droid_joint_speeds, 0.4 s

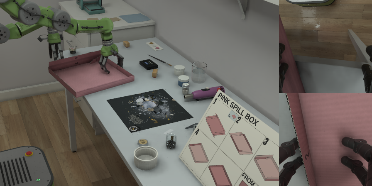R joints -21 43 11 23 154 83 -7, 643 9 770, 14 1 -99, -99 -8 -14, 66, tips 19 -47 147, 18 34 145, -18 35 145, -18 -47 147. L joints 15 -19 31 92 139 135 26, 388 236 785, 0 -17 -99, 2 98 -17, 126, tips 18 74 146, 18 -75 147, -18 -74 146, -18 74 147. Torso joints 723. Base. Camera -48 -1785 1651, 38 79 -48, 90 -43 1

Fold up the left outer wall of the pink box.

[0.00, 0.05, 0.00, -0.02, -0.01, 0.03, -0.02, 0.33, 0.000, -0.003, 0.000, 0.000, 0.017, -0.001, 0.000, 0.018, -0.001, 0.000, -0.004, 0.000, 0.01, 0.00, 0.01, 0.01, -0.01, 0.04, -0.03, 0.04, 0.000, -0.015, 0.000, 0.000, 0.015, 0.001, 0.000, 0.029, 0.007, 0.000, -0.012, 0.000, 0.000, 0.000, 0.000, 0.000]
